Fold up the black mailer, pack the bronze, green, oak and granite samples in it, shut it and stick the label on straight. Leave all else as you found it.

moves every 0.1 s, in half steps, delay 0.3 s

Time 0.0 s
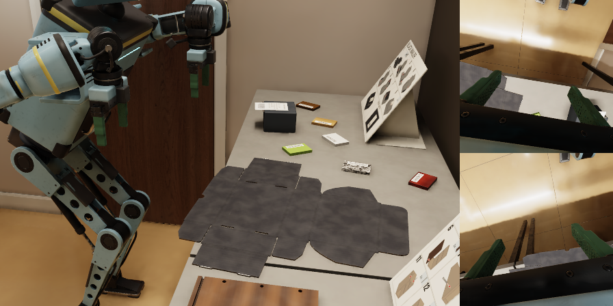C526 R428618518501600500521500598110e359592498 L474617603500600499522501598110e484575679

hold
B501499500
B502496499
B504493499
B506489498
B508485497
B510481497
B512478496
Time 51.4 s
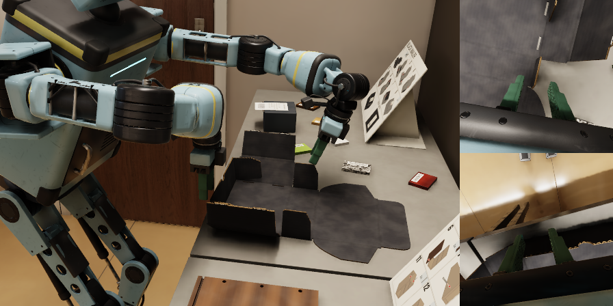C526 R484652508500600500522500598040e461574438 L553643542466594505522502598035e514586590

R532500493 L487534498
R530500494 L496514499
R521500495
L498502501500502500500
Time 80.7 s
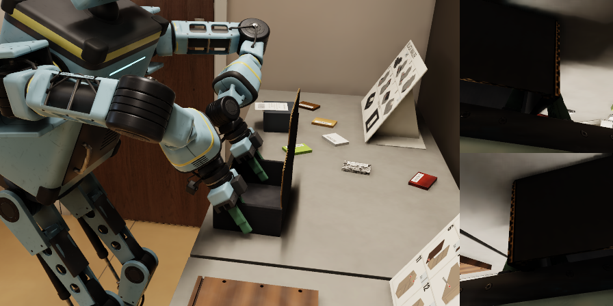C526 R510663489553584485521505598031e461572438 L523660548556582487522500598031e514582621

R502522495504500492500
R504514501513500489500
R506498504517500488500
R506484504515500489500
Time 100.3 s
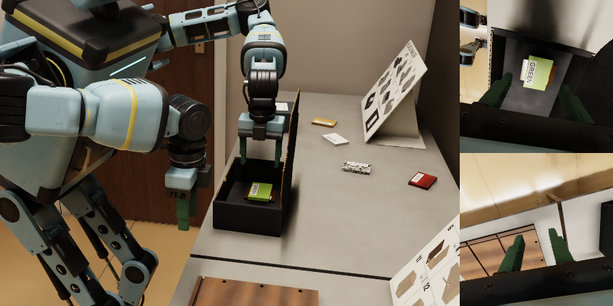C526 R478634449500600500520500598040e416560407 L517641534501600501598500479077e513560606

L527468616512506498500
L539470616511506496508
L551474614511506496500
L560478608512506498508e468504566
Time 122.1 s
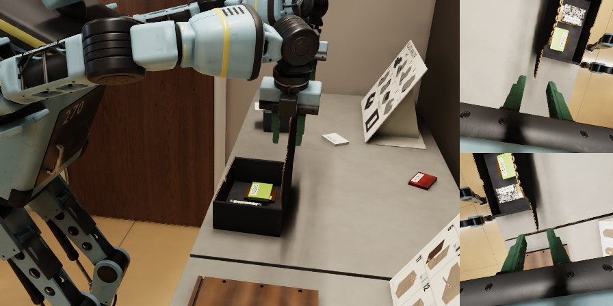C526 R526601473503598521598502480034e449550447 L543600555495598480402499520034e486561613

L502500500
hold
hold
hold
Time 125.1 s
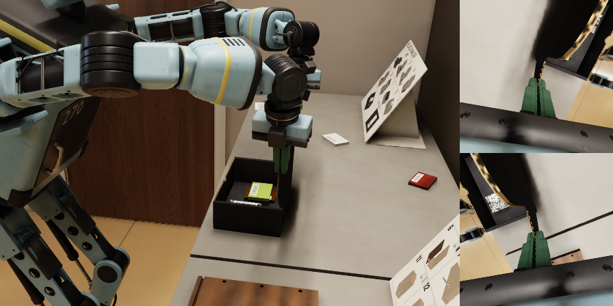C526 R524619477508598519592501460002e448555443 L540618551499598479400499500002e487568617

R481502525499584496500 L472500486499416494500
R481504527499584494500e490440547 L471502482497416495500
R483504526500584492500e493440563 L473502481494416491500
R484506528502586489500e494442575 L473504479494416489500
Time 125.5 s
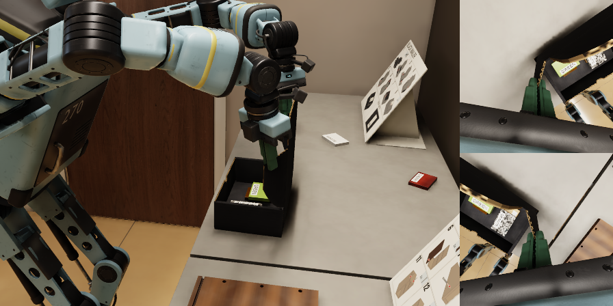C526 R519619482520597511551499414002e443544442 L534619550513598483418501442002e485562624

R485508524503576485500e493450571 L475506481491428486500
R481510518503560477500e489458560 L475510487487442478500
R475514509500538473500e488470537 L474514495488462474500
R472518504496518472500e489482517 L475516506492482471500
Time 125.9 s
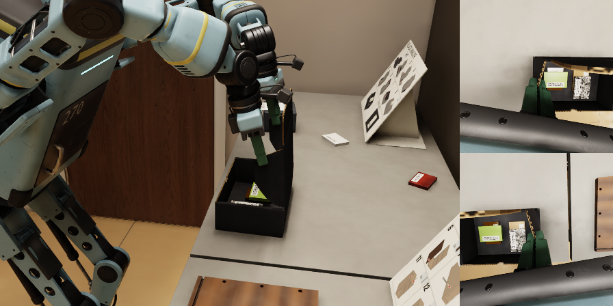C526 R516620489530595497492499400002e441531455 L527619545528596491467501406002e484557621

R474520502494506473500e495494503 L476518511494494471500
R473524500492504473500e503506493 L476522511494496471500
R473524500492504473500e512520481 L478522511494496471500
R473528500494504471500e525542464 L478526511493496467500
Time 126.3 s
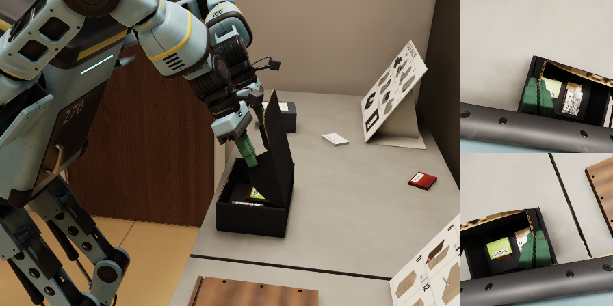C526 R511623492549587488471503404002e438523464 L522622543548587491487497401002e483553621

R475534499492504465500e538566457 L478532511492496463500
R478536501492504465500e545582462 L478536511492496463500
R482532500495504466500e543586474 L482532510490496465500
R485528499494502471500e538578486 L486528509491498469500
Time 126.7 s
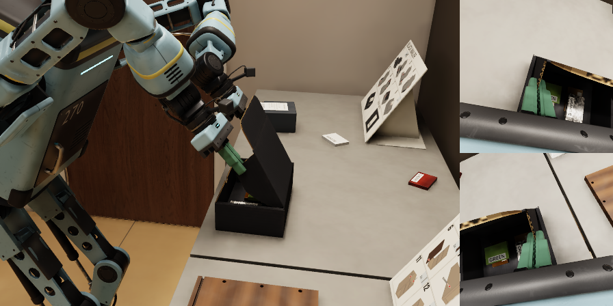C526 R505628493567572484472505404002e441528460 L516628545567573487487495401002e483555622

R487526499492502475500e532574489 L488526509494500473500
R491518498496502482500e521562485 L491520506498500480500
R497508495498502492500e508530488
hold
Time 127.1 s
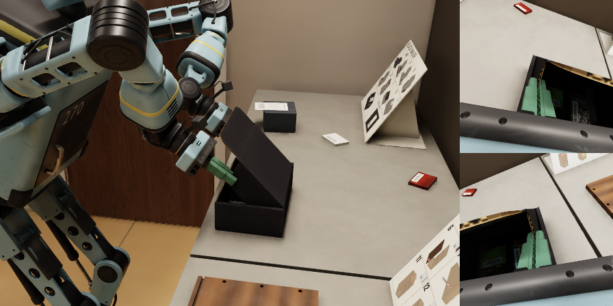C526 R501635494583553481474506404002e450544455 L512634546583553484485493401002e486564618

hold
hold
R503500493496500501520
R502500491492496502500e497510484
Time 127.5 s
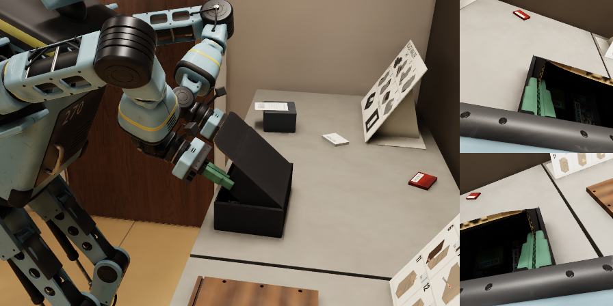C526 R500637494586548481475506403002e453552454 L511636546586548483484494401002e487567615

Re497508488
R496496501
R475484508e495512479
R455472508e489520461
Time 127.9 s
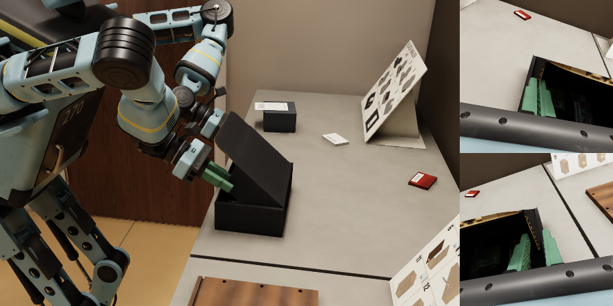C526 R500637493586548481477503403022e452552452 L511636546586549484485494401002e487567615

R457476481500510498500e488512466
R472484455500520500500e486504472
R481488443500526500500e485498477 L500500500
R484488444500522502509e482492473 Le502496500
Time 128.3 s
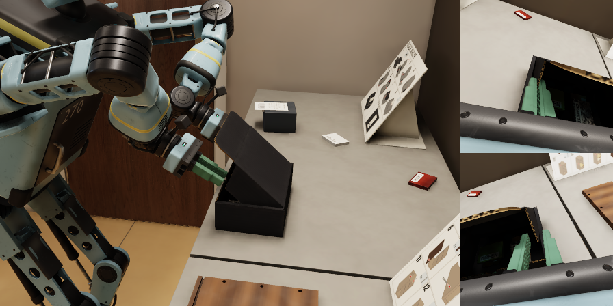C526 R493633493585548480476503403022e451554448 L511636547586549484485494401002e487567615

R492462463502504518500e448468440
R505430485507486533516e412458407
R507420496511476541500e399472403 L500502500498500498500
R510418508510474539507e416470436
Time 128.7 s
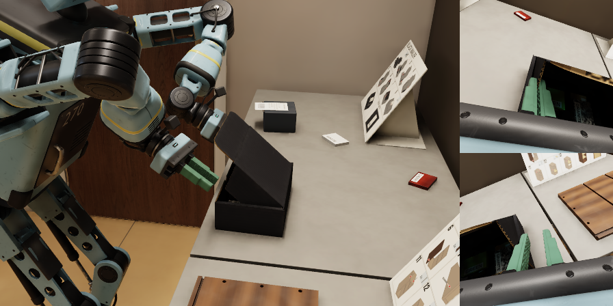C526 R489630482580550467461502408030e447554442 L511636547586548484485494401002e487568615

R519442541508482529500e477466499
R526472574506490519506e531468548
R530494592503496514500e559480573
R529500594502500510505e563490580
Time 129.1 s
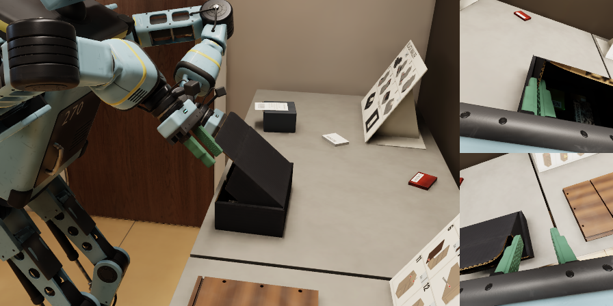C526 R491612482567572483476500403046e429546424 L511636546586548484485494401002e487567615

R526502593502500508500e557494584
R526504589502500508503e550498579
R516510572501500506500e538504563
R503518553501500504500e526506545
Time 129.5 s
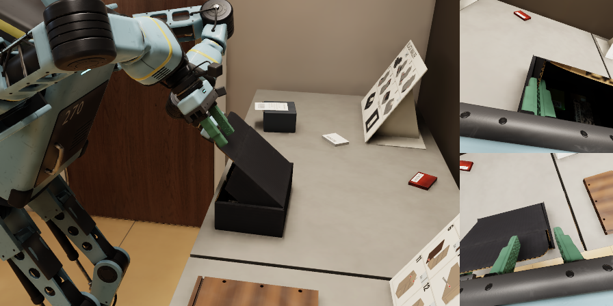C526 R497611502560579487479500402057e439541438 L511636546586548484485494401002e487567615

R490524531
R484520512
R486514503
hold
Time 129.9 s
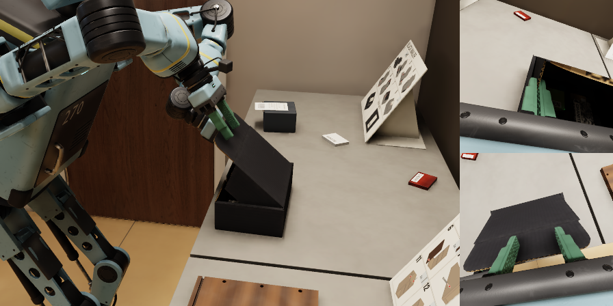C526 R499614516556582488479500402060e447542453 L512636547586548484485494401002e487567615

L500498500
hold
L500498500500500502520
L500498502504504501500
L501498504508506498500
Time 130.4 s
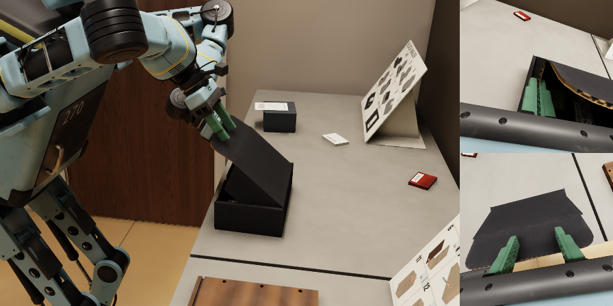C526 R498616517557581488479500402060e448543454 L511636547586547483485494401002e487567615

L498500502506506499500
L494498501
R500502500 L475486506
L456474516500496500500
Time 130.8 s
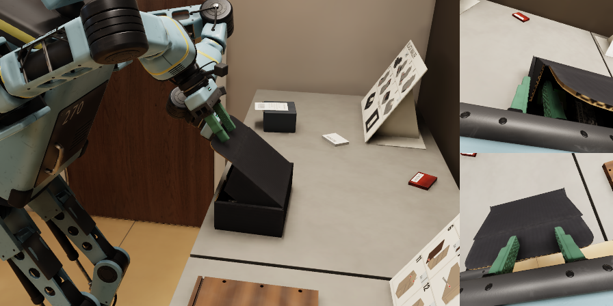C526 R497616517557582488479500402060e448543454 L512636547586547483482497402022e487566616

L471474547500482500500e495490515
R498502500501500504500 L499482580500468500500e493492532
R490516502505500513500 L513492595500462500500e492494541
R480536504506500525500 L517500588501466506511e489508552
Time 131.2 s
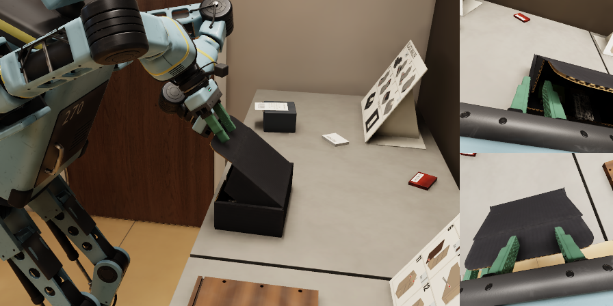C526 R497616517556582488479500402060e449542454 L505632552587547487487497401022e487565618

R477540505507500531500 L540504544500488529500e478506585
R475544508507500533500 L568510502497512552512e467510601
R477554505508500535500 L575514486495524561500e468506581
R483544506510500535500 L575504479492526559511e479486544
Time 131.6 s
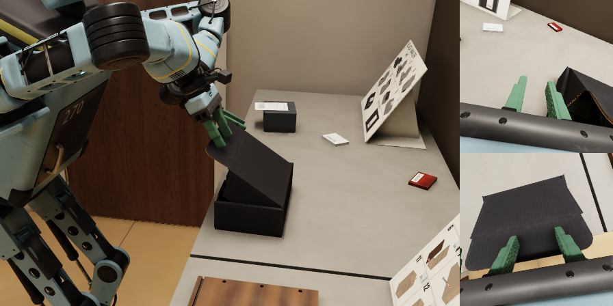C526 R495620517546588490479500402060e449545453 L509630568585552506508498400033e485565626

R480552502508500535500 L567510479494526557500
R482544502507500531500 L565504480494524555500
R482536504506500527500 L563500478493522551514
R482534504506500527500 L552508468491518545500
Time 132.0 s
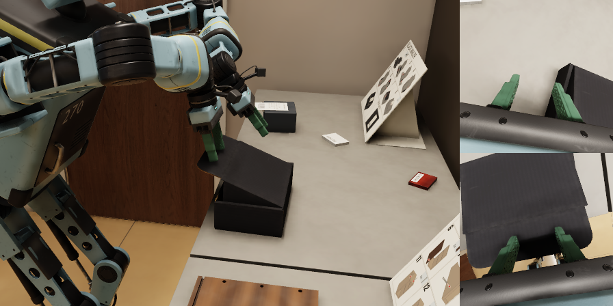C526 R490632519520598496479500402060e452553452 L524634565555583492493495400055e479565642

R484530503506500527500 L546512457490516539500
R488524503506500525500 L542516442489514533514
R492512502505500523500 L537522426489510525500
R496494501505500521500 L529526418488506519513
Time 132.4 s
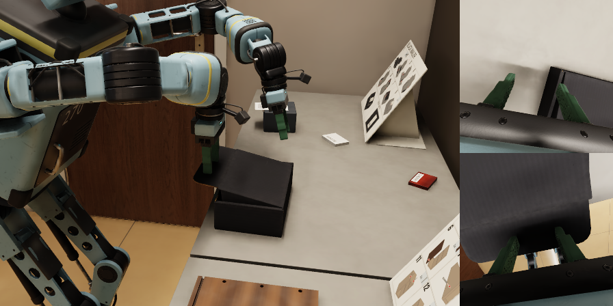C526 R486639519499600500479500402060e455562452 L537634559520596480482484403069e483567635

R504476499504500518500 L524526421489502515500
R502462500503500516500 L519528426490502512505
R463462508503500516500 L501538428494502510500
R428468516503500516500 L482548426497500505500
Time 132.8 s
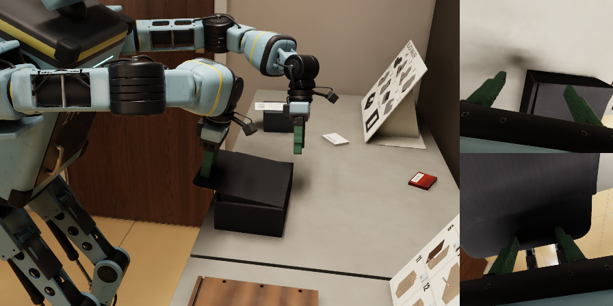C526 R485640520481598504479500402060e456568453 L545639543499596471479471406095e488576614

R443480510502500510500 L472548437498500500500
R479492505 L469544450
L473538463
L479528472
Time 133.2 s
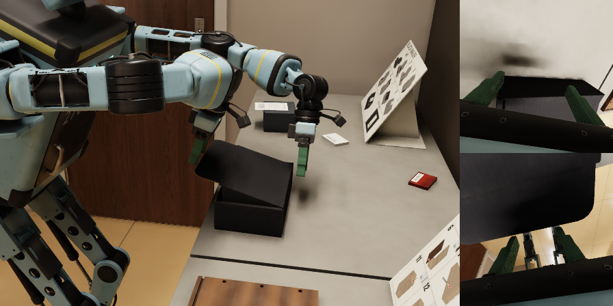C526 R476633521471595506480500402060e456566452 L543648527493594467480466408100e488585594

L488514484
hold
hold
hold
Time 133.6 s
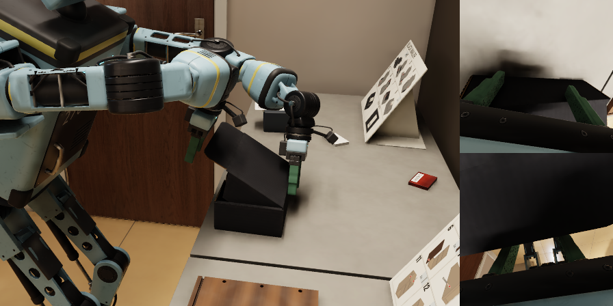C526 R475632522470595507479500402060e455566451 L538655519493594467480466408100e487589590

R507484496503500514500
R513466495504500528500
R518460496507500531500
R518464496506500529500
R521480493504500520500e509506523
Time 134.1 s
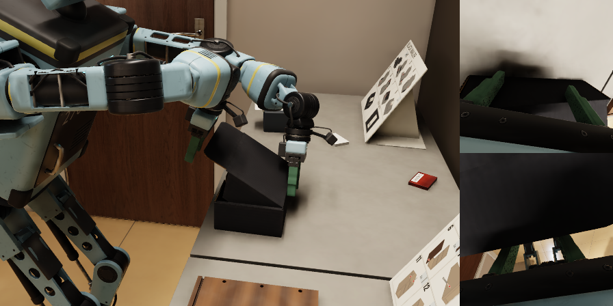C526 R475631521466594507479500402060e456566452 L538655519493594467480466408100e487589590

R521500495501498506500
R514512497499498494500
R502522500497500486500
R498540500495502479500
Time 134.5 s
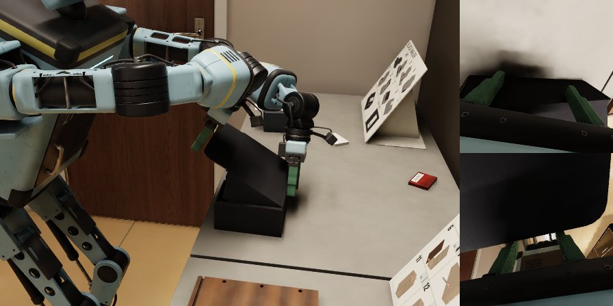C526 R479624520448585511479500402060e458569456 L538655519493594467480466408100e487589590

R496552501494502475500
R500556498494502475500
R507554496495502477500
R516546497496502482500
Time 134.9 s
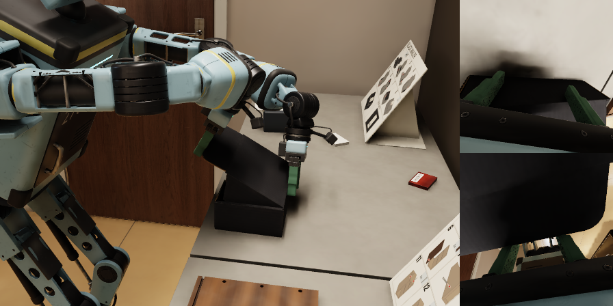C526 R480628520455589509480500402059e457568455 L538655519494594466480466408100e487589590

R521540495497502488500
R529536494497504488500
R537532490497504484500
R537526490496504482500
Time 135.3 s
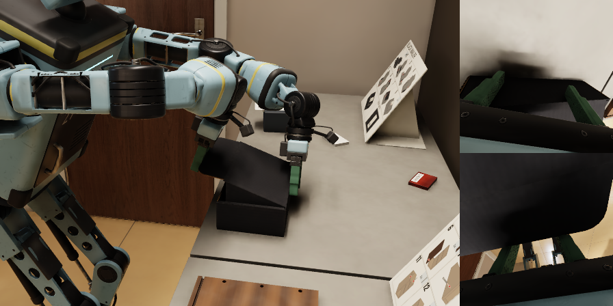C526 R478639521469595506481500402059e457569453 L539655520495594466481466408100e487589590

R535520492496502480500
R539518491495502479500
R541514491495502477500
R537502492495502477500
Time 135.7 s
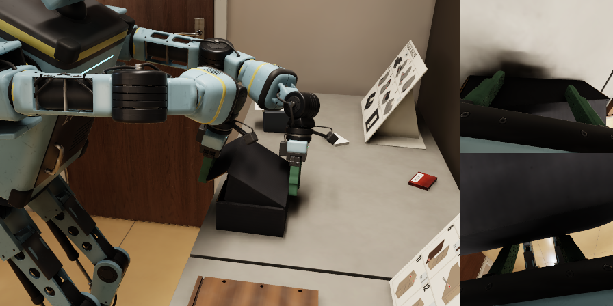C526 R484645519478597505481500402060e457571453 L539655519494594467481466408100e487589590

R531494493495502479500e499478504
R521502495497502484500e498484502
R512516497
hold
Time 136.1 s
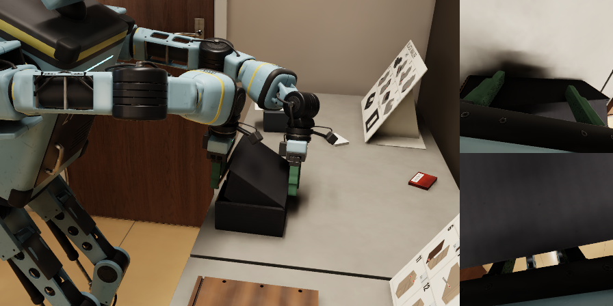C526 R491648518493600501480500402060e457570454 L538655519494594466481466408100e487589590

R502512498
hold
hold
L503466497
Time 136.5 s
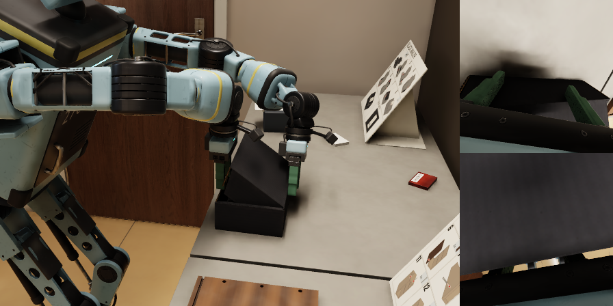C526 R494648517500600500480500402059e457568455 L538655519494594466481466408100e487589590

L511430495500500502492
R502512498 L512410499501496504500
L503416505500490508460
L482428520502478518462
L459440536503464530460
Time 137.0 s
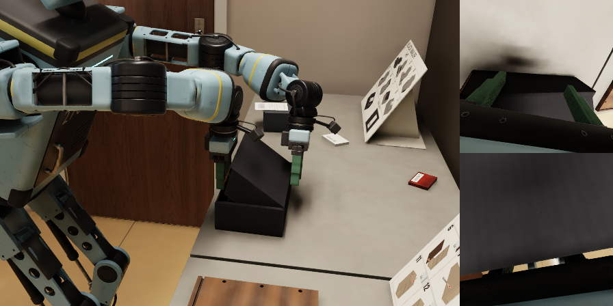C526 R494648517501600500480500402059e457568454 L539645519493594467482466408092e487585589

L444452545504458538460e505464577
L436466545504458538460
L432494537503468530465
L435522529500480518500
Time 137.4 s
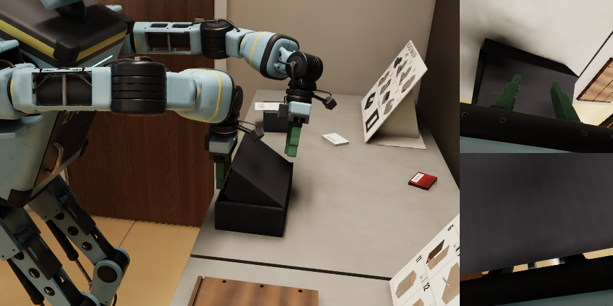C526 R494648517501600500480500402059e457568455 L533630524485593465506466406042e488577597

L452530517500490510500
L475522508
L486520503
L484526503
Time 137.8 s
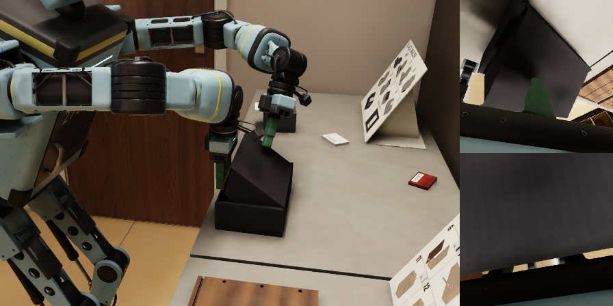C526 R494648517501600500480500402059e457568454 L518631532475589462532471410000e488574615

L482530504
L486528503
L488526503
R500510498 L492520502
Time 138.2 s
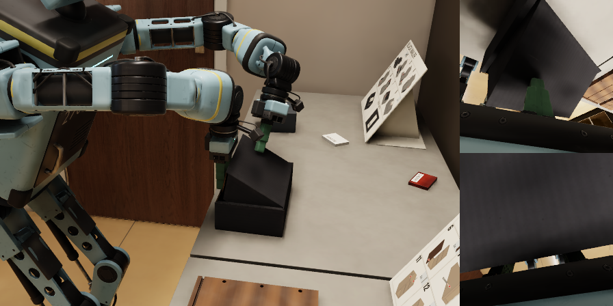C526 R494648517500600500480500402059e457568454 L516634533475589462532471410000e488575617

R498502498 L494516501
R492494500 L494514501
R474478504498502490500 L494518501
R458462503497500484500 L492524502
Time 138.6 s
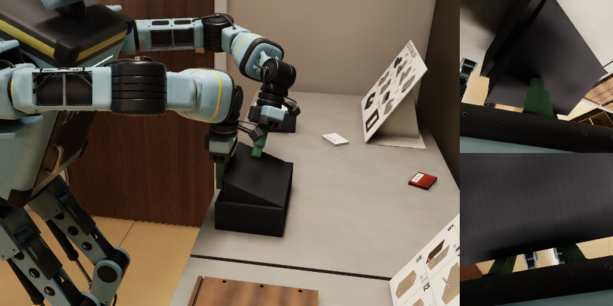C526 R494648517500600500480500402060e457568454 L514637533475589462532470410000e488577619

R460444468499500496500 L492528502
R476432429503502512500 L492530502
R495444403503500514500 L496528501
R505468403e454486432 L498524500
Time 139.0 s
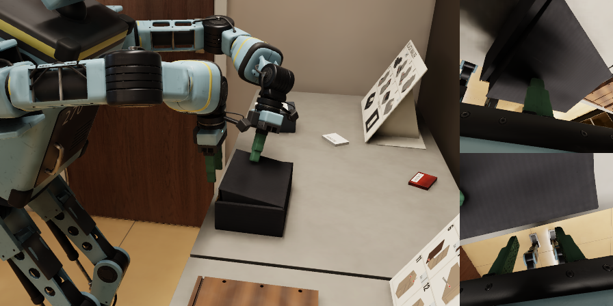C526 R488642517507600498481500402060e455563452 L513641533475589462532471410000e488578619

R505486438500500502500e471492459 L498516500
R502494479
hold
hold
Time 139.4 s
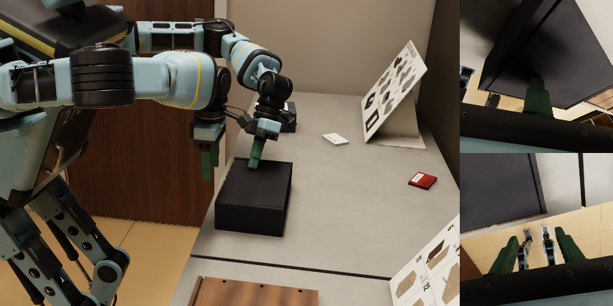C526 R487632498501600500480500402060e446558437 L512646533475589462532471410000e488581619

hold
L502458520502502500500
L505418544503506497513
L506428576509522486500
L501470606517538476523e482458559
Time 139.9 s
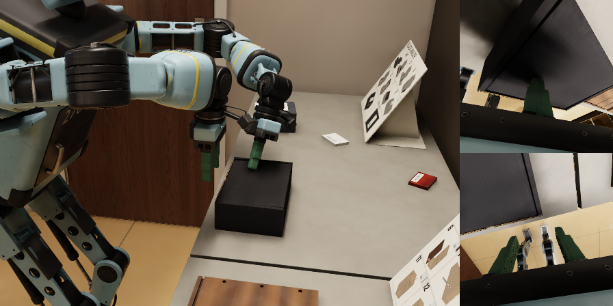C526 R487632497500600500480500402060e445558435 L512646533475589462532471410000e488581619

L502500620522548471500e477466564
L501512627524552468513e472476570
L501514627526552468500e468482570
L503514624525552466514e462482572
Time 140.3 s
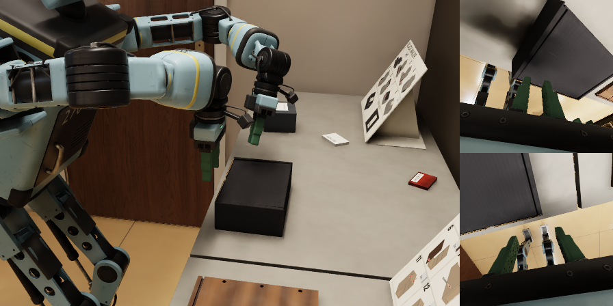C526 R487632497500600500480500402060e445558435 L513634549479594473514475404026e485572630

L503516624525554466500
L505514624523554466510
L503514624524552468500
L504512622526552468500
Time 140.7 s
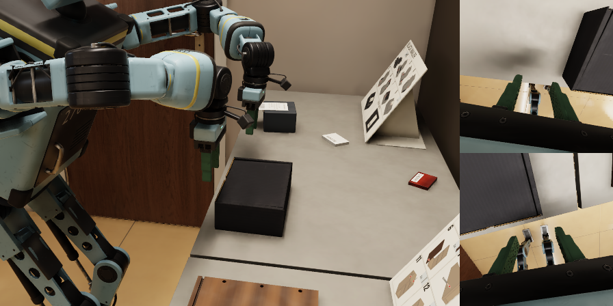C526 R487632497500600500480500402060e445558435 L513637577498600496472495404053e478567645

L503512618525552466500
L503512616523552466500
L503510616523552466500
L502510614523552466500
